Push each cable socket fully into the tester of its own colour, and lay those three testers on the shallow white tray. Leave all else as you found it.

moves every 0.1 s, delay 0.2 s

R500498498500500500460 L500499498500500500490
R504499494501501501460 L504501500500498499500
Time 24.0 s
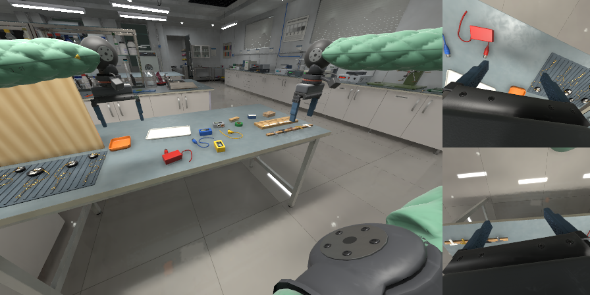C531 R584551394500600500416500446110e666496296 L411551379500600500416500446110e346513272

R510501487503502501460 L512504504501495497500
R518502477506504502460 L524509509501491495500
R525503468509506504460 L534514514502486492500
R531504462510508505467 L543518519502482490500
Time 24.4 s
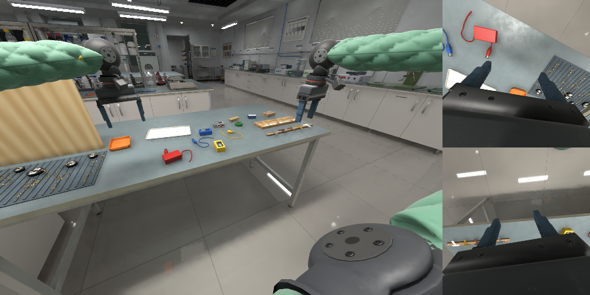C531 R586552390499600502415500447070e667496292 L414552381503600500419502442100e347514273

R535505460511509506500 L550522523501479488500e519518530
R536506460511510506500 L556525526500477486500e522519532
R536506462511510507500 L558526527499476485500
R533505466510510507500 L557525526498477485500
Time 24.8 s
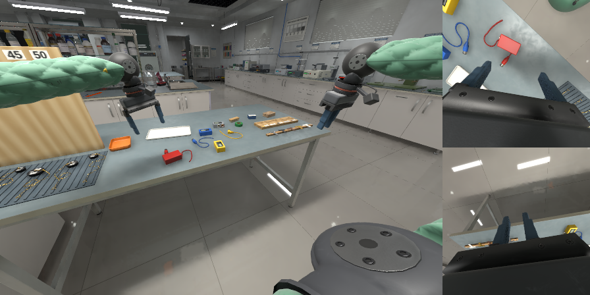C531 R600555376492598518409501458027e672498264 L433561390517598504438514422100e351520282

R530503470509511507500 L557524526498477485500
R526502475508511506500 L555523525497479486500e525523528
R522502480508511506500e497523459 L551522523496481486500e525522527
R519502484507510506500e505541472 L545518521496483487500
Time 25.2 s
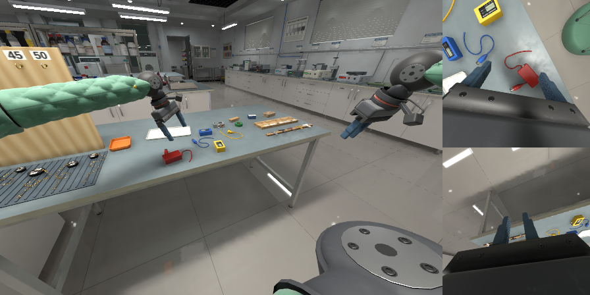C531 R613557363486593533404496472027e672507232 L457572401534593510471520406100e360529294

R518501489506512507500e512558482 L546519522495482486500
R518501494507516509500e513566490 L552522524494481485500
R511502509506521511500e516561510 L554523524493481485500
R500501527504525513500e521554539 L551521523492482485500
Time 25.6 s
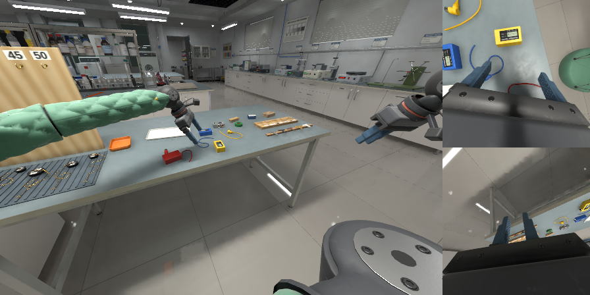C531 R621559357484588545401488488027e673524216 L477581411549586513500515401100e370537304

R487499544502526512500e521527564 L540517520493486487500
R476498554499525510500e518496576 L528512514495490490500
R469498557498521508500e511476583 L515505506498494494500
R465499556497519506500e507475586
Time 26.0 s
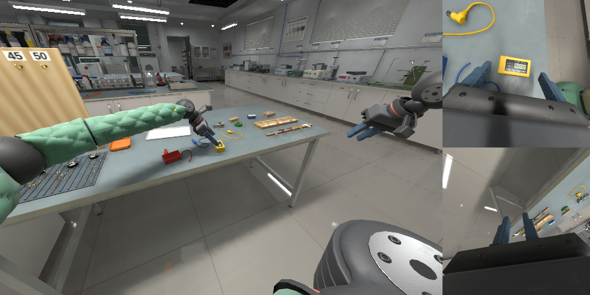C531 R619560371487583554407471522027e680545227 L496590420561577517524502403100e380548313

R463500555496517505500e502480591 L501497498
R463501554496516505500e496489593
R462503554496515505500e490498595
R461503553496515504500e485505594
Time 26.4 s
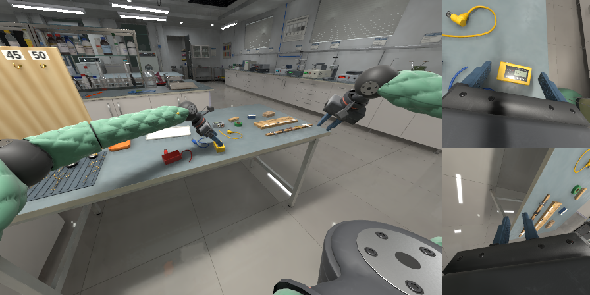C531 R606560394494585552419466547027e684536261 L499591421563575518528500404100e383550313

R460503550496514503500e480514592
R457504550495514503500e473522595
R457506548495514503500e468530590 L500498498
R458507546496514503500
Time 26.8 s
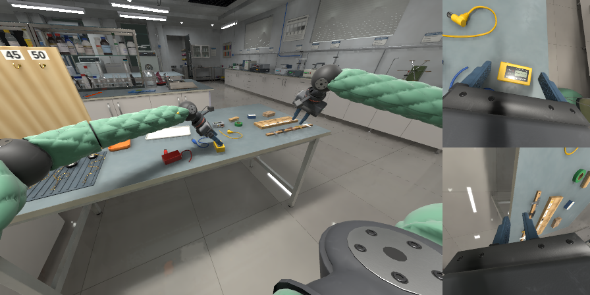C531 R589562416500589546433465565027e678538298 L499591421563575518528500404100e383550313

R458508544496513503500
R456509544495513503500
R454511543495514503500
R452513542495515504500e443534565
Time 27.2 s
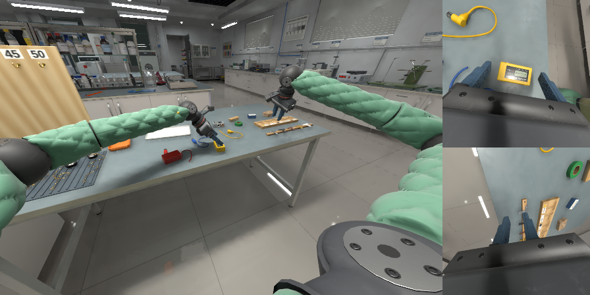C531 R571566436503592539449468580027e664550333 L499590420563575518528500404100e383549312

R450516540495515504500
R451518536496515504500
R449522533496515504500
R449525529495516505500
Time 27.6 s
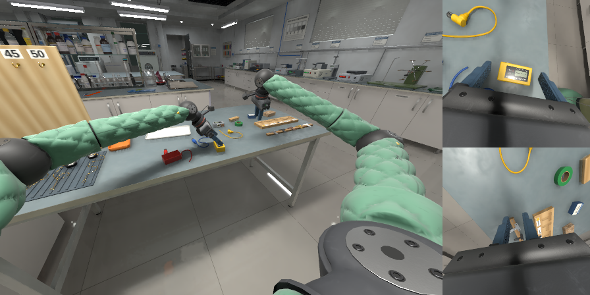C531 R551573454505595530469473591027e642564359 L499591420563575518528500404100e383549312

R450527523495516506500e447520532
R453529517496515506500e455518524
R462524511497513505500
R473519505498509504500
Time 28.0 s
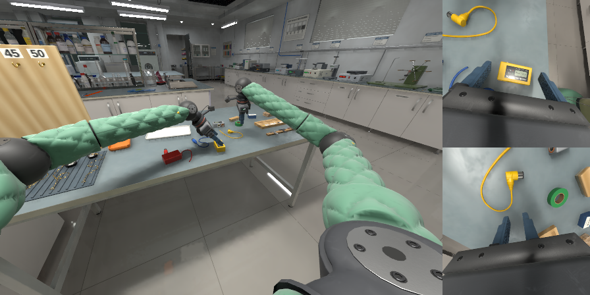C531 R530585465504598520493480598027e619573374 L499590420563575518528500404100e383549312

R485510502499505503500
R494503499
hold
hold
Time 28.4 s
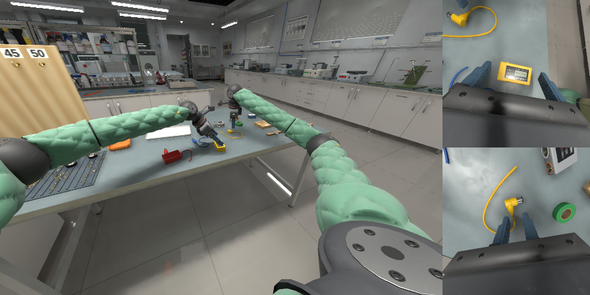C531 R521593468501599517506483598027e610578379 L500590420563575518528500404100e383549312

hold
R500498499
hold
R500496498 L500497498
hold
L500497498
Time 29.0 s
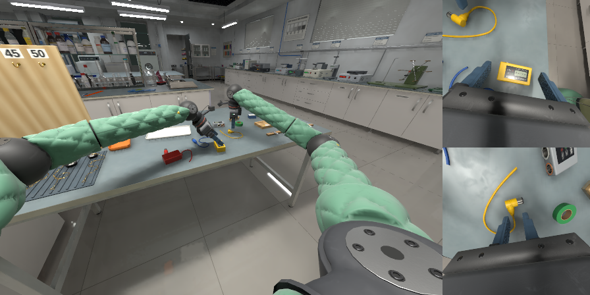C531 R521593468501599517506483598027e610578379 L500590420563575518528500404100e383549312

L500498498
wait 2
R500504497500501500500 L499504498
R500511495500503500500 L498512497
R499517496 L499518497
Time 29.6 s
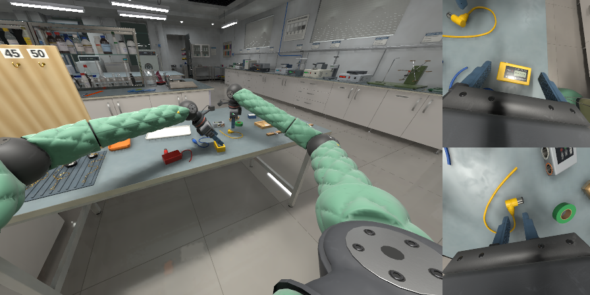C531 R520592468501599517506483598027e610578379 L500590420563575518528500404100e383548312

R499518498 L499518498
R500516498 L500516498
R500511498 L500511498
R500506498 L500506498
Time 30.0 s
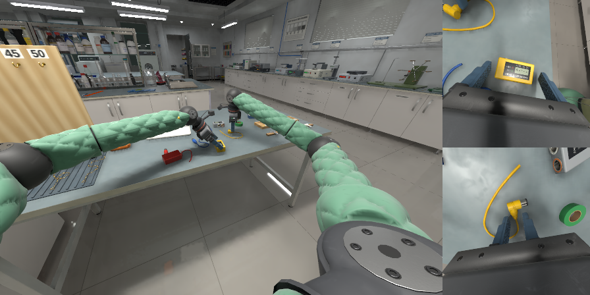C531 R520599467502599517508483598027e611581378 L499597419563575518528500404100e383552312

R500502499 L499502499
R500499499
hold
R500499499501500500473 L500498499500500501460
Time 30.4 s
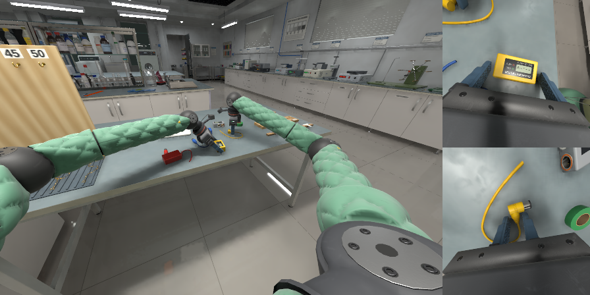C531 R520603467501599517508483598027e612582377 L499601419563575518528500404100e382555312

L500499499500500501460
L500498499500500500460
hold
L500498498500500500460
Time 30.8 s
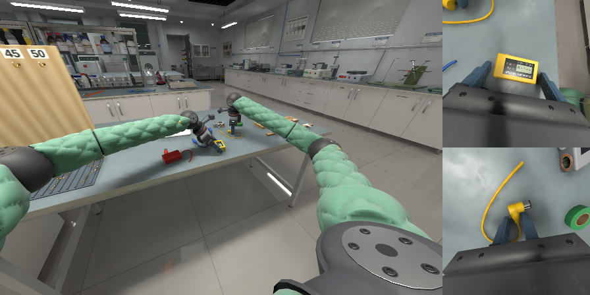C531 R520603467501598518508482598021e612582377 L499601419563576518528500404100e383554312

L500498498500500500490
L500498498500500500490
L500498499501500500490
hold
hold
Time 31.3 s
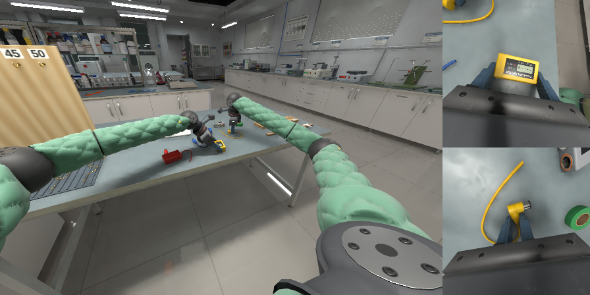C531 R520603467501598518508482598016e612582377 L499601419563576518528500404080e383554312

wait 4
L499498499
hold
hold
hold
R500492499 L499491498
R500483499 L499482497
R499469498500500500500e490491507 L499466493499503499500
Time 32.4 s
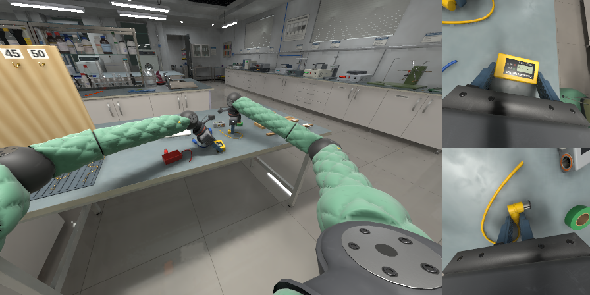C531 R520603467501598518508482598016e612582377 L499601419563576518528500404080e383554312

R499459497500499500500 L498453488497507497500
R501456492500493500500 L496445480495513495500
R503462487500486501500 L494443472494518492500
R505470479500477502500 L494447468493520490500
